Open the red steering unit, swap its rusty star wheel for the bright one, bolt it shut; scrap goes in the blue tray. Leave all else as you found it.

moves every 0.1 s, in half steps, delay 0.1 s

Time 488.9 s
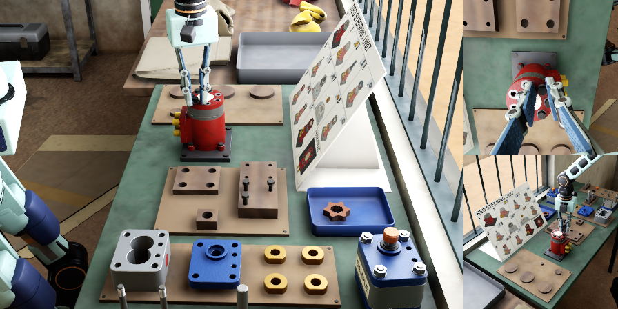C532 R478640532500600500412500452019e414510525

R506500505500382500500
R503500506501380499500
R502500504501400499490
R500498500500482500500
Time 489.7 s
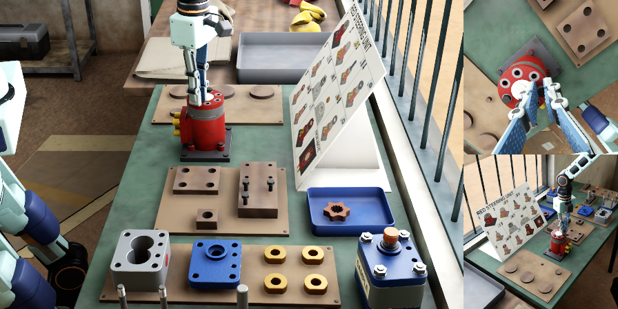C532 R479640532500600501437500422012e414510524

R494500500499620501500
R493500502500618500500e484506537
R493500504500618500500
R495500506499622501500
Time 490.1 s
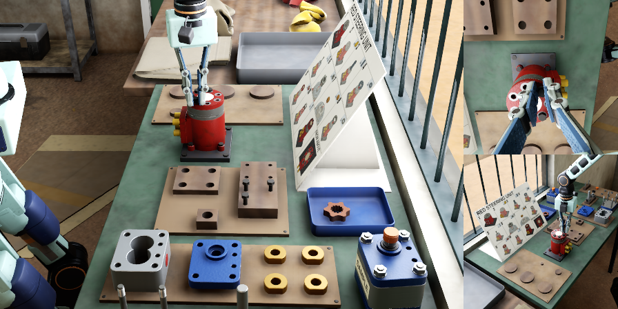C532 R477640531500600500400500501012e411511531

R496500507499610501500
R499500507500570500500
R500500506500528500500
hold
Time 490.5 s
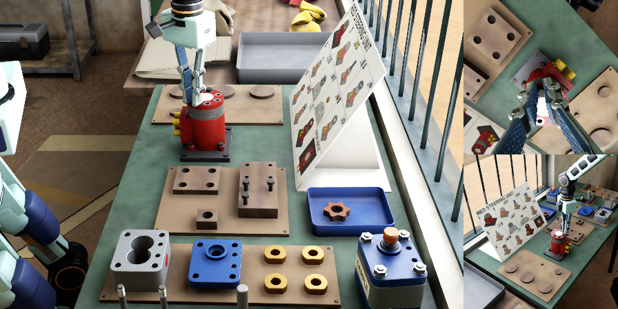C532 R476640531500600499421500561012e410512536

hold
R506500503501450499510
R507500501501400499507
R508500500501380499500
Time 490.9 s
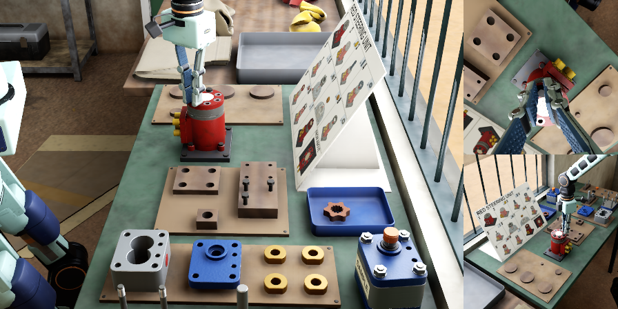C532 R477640532500600500408500539017e411511532

R508500500500382500500
R507500501500380500500
R506500503501382499500
R504500504501384499500
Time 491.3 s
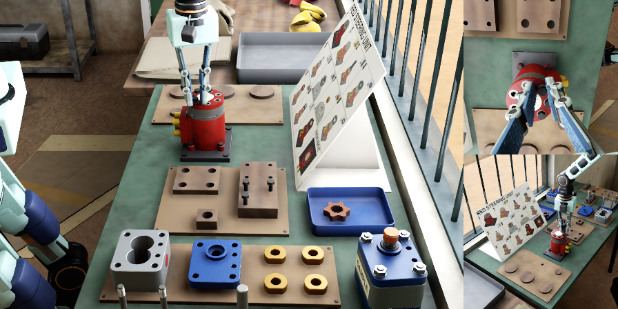C532 R478640532500600500412500452019e414510525

R504500504500382500500
R504500507500380500500
R503498506500398500490
R500498500500482500500
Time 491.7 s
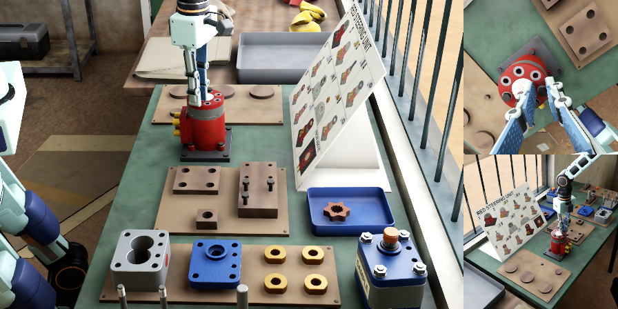C532 R479640533500600500481500402019e416509520

R498500496500572500500
R496502496500610500500
R496502496500618500495
R494502497500622500495
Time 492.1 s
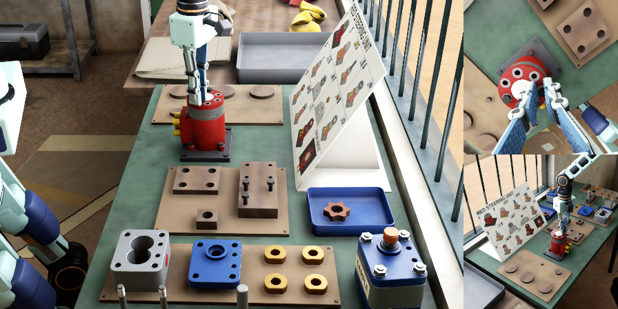C532 R479640532500600500438500421012e414510524

R494502500500622500500
R493502502500620503500
R493502504500622503500
R493502507499620501500e486510541
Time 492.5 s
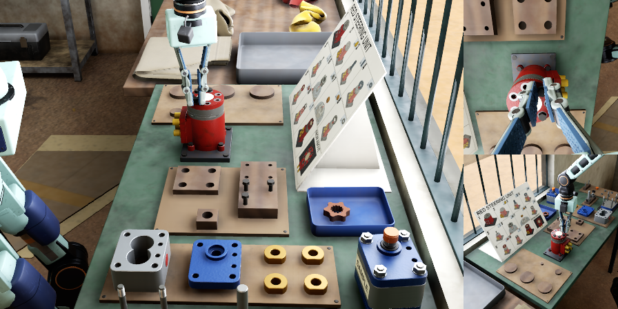C532 R477640531500600500400500500012e412510530

R495502509500612500500e486510541
R499502507500570500500
R500502506500514500510
R504502504500454500507
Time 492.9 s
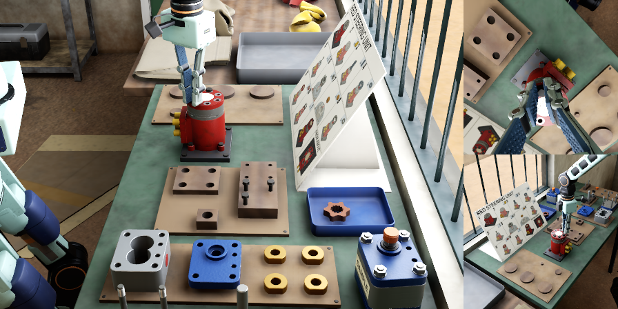C532 R476639531500600500419500559012e410512535

R509502503501406499500
R509502503501384499500
R510502504501378499500
R509500505501380499500
